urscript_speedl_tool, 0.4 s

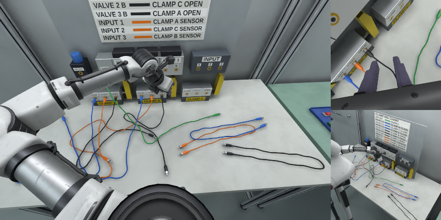R 1 433 503, 29 86 42, 82 0 -57, 28. Base. Head -4 48. Camera 604, 0 74 67, 100 0 0

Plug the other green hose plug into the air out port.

speedl(in_tool([0.077, 0.205, 0.165, -0.36, -0.01, 0.58]), a=5)
rq_move(189)
set_base([0.000, 0.000, 0.000])
set_head([0.00, 0.00])
